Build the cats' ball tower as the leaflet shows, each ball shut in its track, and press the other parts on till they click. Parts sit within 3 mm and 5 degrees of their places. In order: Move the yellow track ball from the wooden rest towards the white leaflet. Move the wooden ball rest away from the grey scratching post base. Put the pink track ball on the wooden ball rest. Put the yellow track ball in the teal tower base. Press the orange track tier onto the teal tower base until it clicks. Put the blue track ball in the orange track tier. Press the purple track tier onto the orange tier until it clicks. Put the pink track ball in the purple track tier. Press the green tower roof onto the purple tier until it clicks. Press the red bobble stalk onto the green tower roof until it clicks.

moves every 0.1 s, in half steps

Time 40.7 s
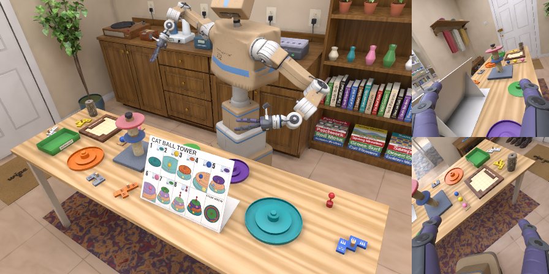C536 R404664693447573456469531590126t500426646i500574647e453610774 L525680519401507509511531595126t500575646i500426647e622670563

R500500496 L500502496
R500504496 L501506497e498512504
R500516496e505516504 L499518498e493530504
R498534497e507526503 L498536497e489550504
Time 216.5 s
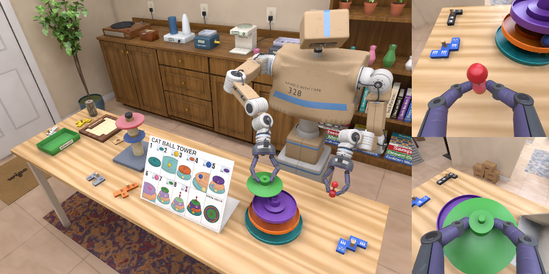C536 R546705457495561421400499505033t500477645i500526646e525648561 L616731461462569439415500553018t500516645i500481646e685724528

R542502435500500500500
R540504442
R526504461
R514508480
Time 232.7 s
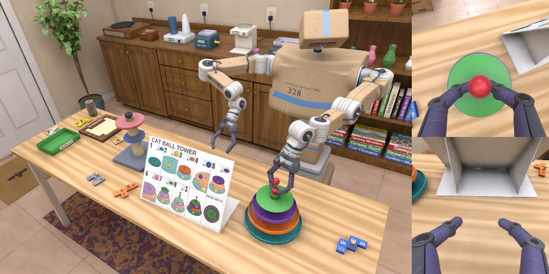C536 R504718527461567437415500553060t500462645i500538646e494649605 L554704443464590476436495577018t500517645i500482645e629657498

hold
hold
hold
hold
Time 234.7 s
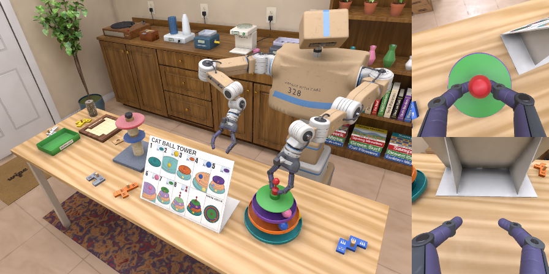C536 R504719527461567437415500553060t500462645i500538646e494649605 L554704443464590476436495577018t500517645i500482645e629657498

hold
hold
hold
hold
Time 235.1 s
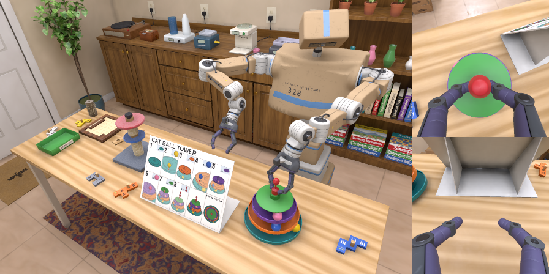C536 R504719527461567437415500553060t500462645i500538646e494649605 L554704443464590476436495577018t500517645i500482645e629657498

hold
hold
hold
hold
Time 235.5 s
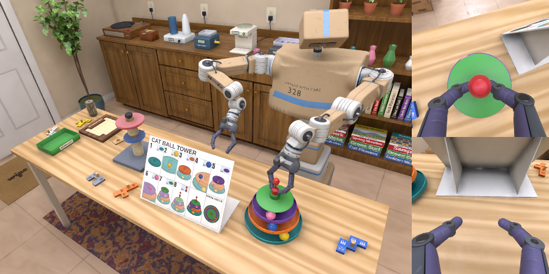C536 R504719527461567437415500553060t500462645i500538646e494649605 L554704443464590476436495577018t500517645i500482645e629657498

hold
hold
hold
hold
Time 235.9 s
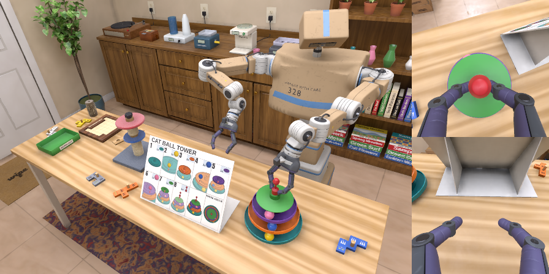C536 R504719527461567437415500553060t500462645i500538646e494649605 L554704443464590476436495577018t500517645i500482645e629657498

hold
hold
hold
hold
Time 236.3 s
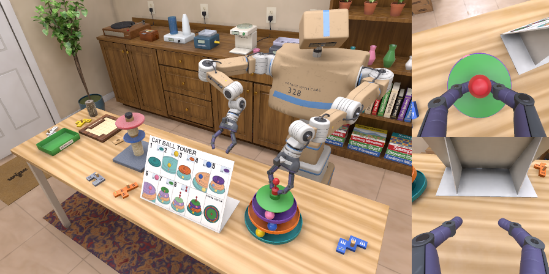C536 R504719527461567437415500553060t500462645i500538646e494649605 L554704443464590476436495577018t500517645i500482645e629657498

hold
hold
hold
hold
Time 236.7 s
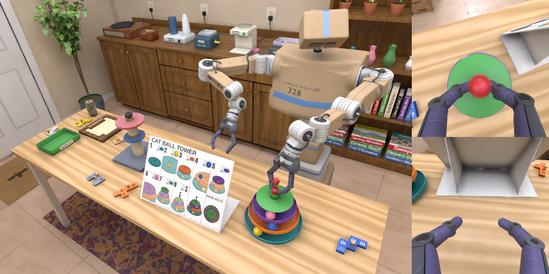C536 R504719527461567437415500553060t500462645i500538646e494649605 L554704443464590476436495577018t500517645i500482645e629657498

hold
hold
hold
hold
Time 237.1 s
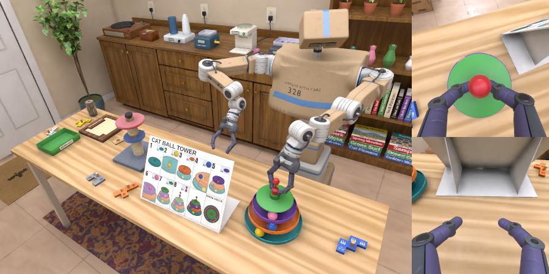C536 R504719527461567437415500553060t500462645i500538646e494649605 L554704443464590476436495577018t500517645i500482645e629657498

hold
hold
hold
hold
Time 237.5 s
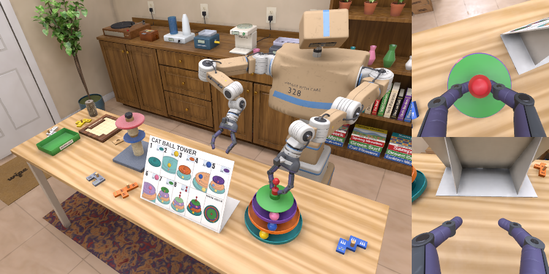C536 R504719527461567437415500553060t500462645i500538646e494649605 L554704443464590476436495577018t500517645i500482645e629657498

hold
hold
hold
hold
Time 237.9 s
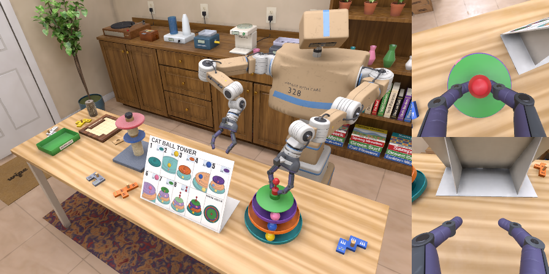C536 R504719527461567437415500553060t500462645i500538646e494649605 L554704443464590476436495577018t500517645i500482645e629657498

hold
Lt500472486i500540476
hold
hold
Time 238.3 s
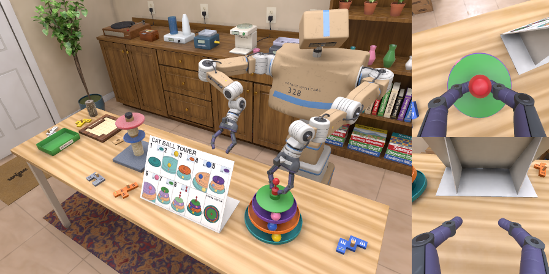C536 R504719527461567437415500553060t500462645i500538646e494649605 L554704443464590476436495577018t500517646i500482645e629657498

hold
hold
hold
hold
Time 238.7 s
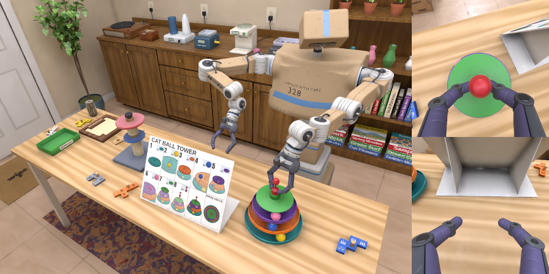C536 R504719527461567437415500553060t500462645i500538646e494649605 L554704443464590476436495577018t500517646i500482645e629657498

hold
hold
L509498505
L509502505t500478490i500532484
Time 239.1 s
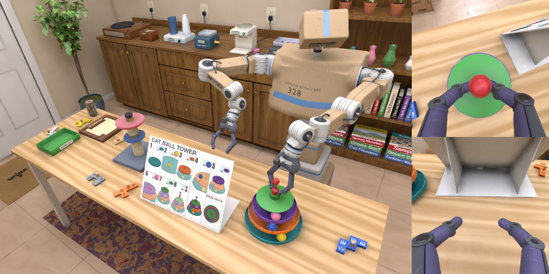C536 R504719527461567437415500553060t500462645i500538646e494649605 L554705443464590476436495577018t500517646i500482645e629657498

L509502507t500492497i500512496
Lt500501500i500499500
Lt500503500i500497500
Lt500504499i500495500
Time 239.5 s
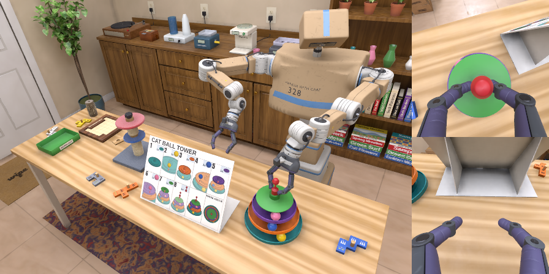C536 R504718527461567437415500553060t500462645i500538646e494649604 L554705443464590476436495577023t500521647i500481645e629658498

Lt500509499i500490501
Lt500509499i500493501
Lt500506500
L509496505t500506501i500493501
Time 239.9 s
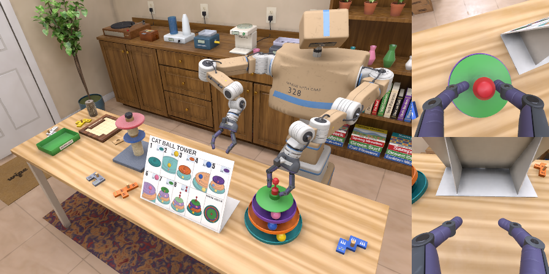C536 R504719527461567437415500553060t500462645i500538646e494649604 L554705443464590476436495577040t500530645i500473646e629657498

L513484509t500509501i500489501e505494493
L517468512t500508500e507500491
L524452516e507510493
L528446517
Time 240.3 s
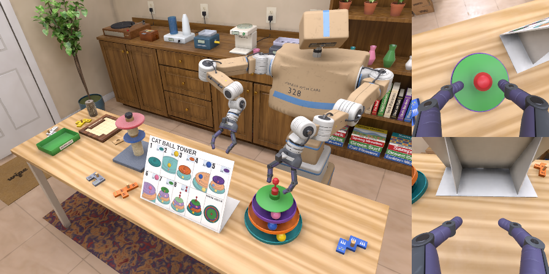C536 R504719527461567437415500553060t500462645i500538646e494649604 L556700445464590476436495577058t500538646i500463647e631659497

L521462512e505488493
Le505470491
Le509456489
L511486509t500507500i500492499e507458491
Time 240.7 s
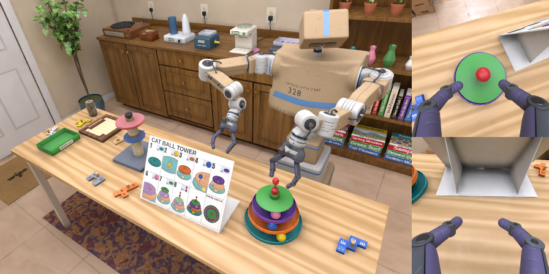C536 R504719527461567437415500553060t500462645i500538646e494649605 L558695446464590476436495577060t500539646i500463647e632656496

L526454517e511468491
L539424526i500493500e505470493
L545414530i500497500
L541418528
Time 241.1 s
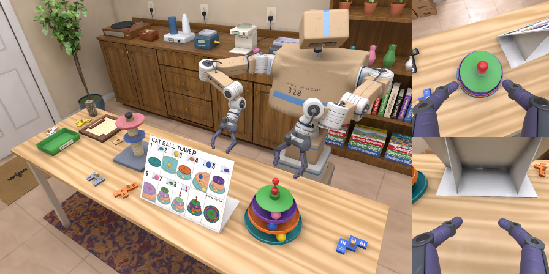C536 R504718527461567437415500553060t500462645i500538646e494649605 L564683449463590475436495577074t500545646i500455647e633650494

L532440523
L524458518e508458501
L515478511e508472497
hold
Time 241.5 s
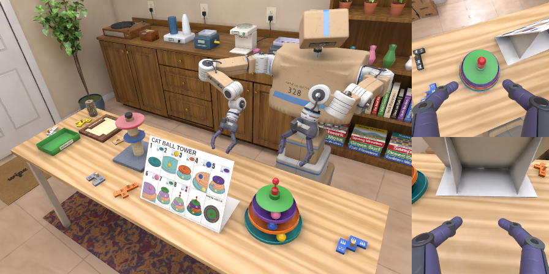C536 R504718527461567437415500553060t500462645i500538646e494649605 L568674452464590476436495577074t500546646i500455647e634642494

hold
hold
hold
hold
L507498505
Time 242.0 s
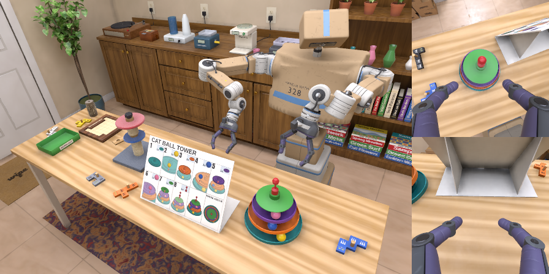C536 R504719527461567437415500553060t500462645i500538646e494649605 L568674452464590476436495577074t500546646i500455647e634642494

L509498507
hold
hold
hold
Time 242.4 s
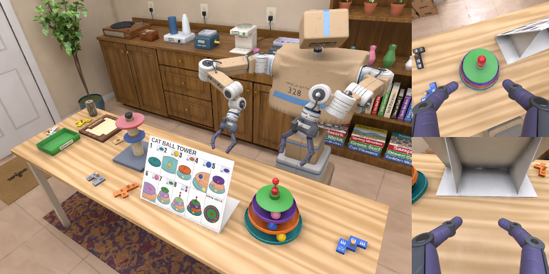C536 R504718527461567437415500553060t500462645i500538646e494649605 L568674453464590476436495577074t500546646i500455647e634641494

hold
hold
hold
hold
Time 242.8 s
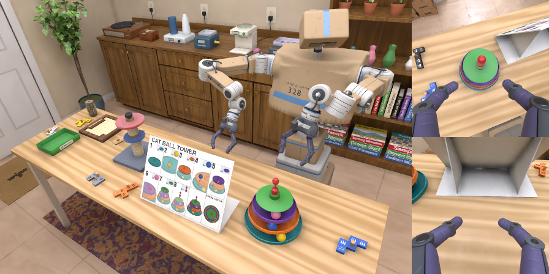C536 R504718527461567437415500553060t500462645i500538646e494649605 L568674453464590476436495577074t500546646i500455647e634641494

hold
hold
hold
hold
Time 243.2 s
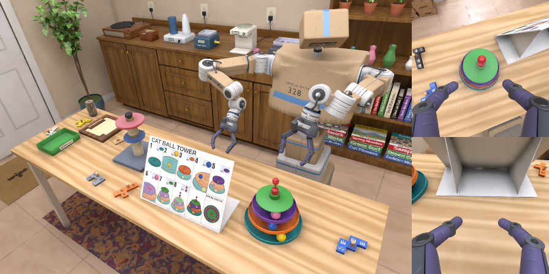C536 R504718527461567437415500553060t500462645i500538646e494649605 L568674453464590476436495577074t500546646i500455647e634641494

done
